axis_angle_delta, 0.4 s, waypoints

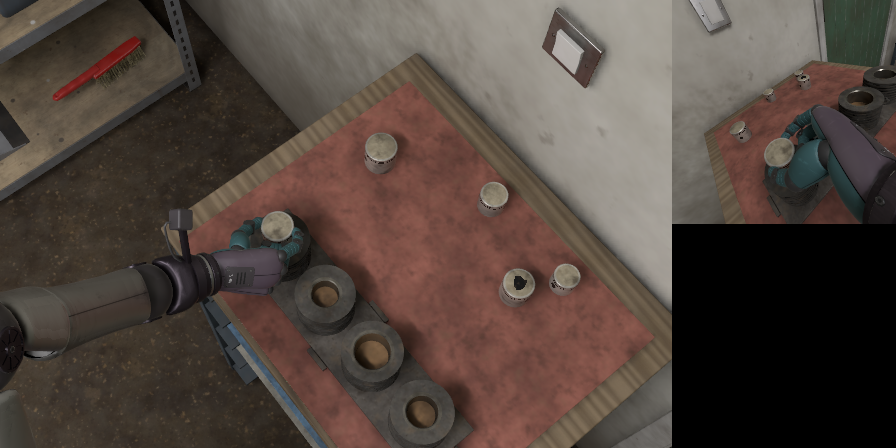R 535 346 132, 62 52 -58, 64 -77 0, 27, tips 15 17 124, 15 74 125, 6 45 62, -10 42 56, -22 42 50. Camera 344 -130 1329, 21 34 -92, 84 -53 -1

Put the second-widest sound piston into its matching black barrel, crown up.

position: 0.1 0.2 -0.7; rotation: 0.01 0.10 1.00 0.2; gripper: 1.2; thumb: 0.3 2.6 -0.6; index: 0.3 -2.6 -0.7; middle: 0.0 0.0 0.0; ring: 0.0 0.0 0.0; little: 0.0 0.0 0.0
